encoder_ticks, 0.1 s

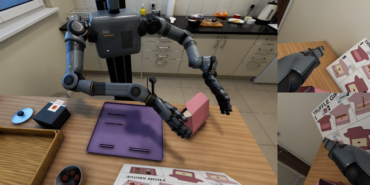R joints 50 24 -60 91 13 -30 137, 634 183 1036, 8 97 -23, 97 -13 -22, 27, tips 58 103 74, 33 143 96, 6 150 106, -22 144 97. L joints -5 67 -3 118 61 -28 96, 606 319 1024, 45 -83 -32, -81 -53 25, 28, tips 57 -103 74, 33 -143 96, 6 -153 101, -22 -144 97. Torso joints 656. Camera 884 -88 1481, -66 18 -73, 27 96 -1
2621,2322,1363,3086,2195,1712,3609,27,58,103,74,33,143,96,6,150,106,-22,144,97,1990,2811,2016,3385,2740,1731,3140,28,57,-103,74,33,-143,96,6,-153,101,-22,-144,97,656

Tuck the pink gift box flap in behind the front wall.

2557,2193,1451,3027,2084,1676,3697,25,58,103,74,33,142,97,6,151,103,-22,144,97,1971,2704,2040,3411,2571,1695,3257,28,58,-103,74,33,-143,96,6,-153,101,-22,-144,97,656
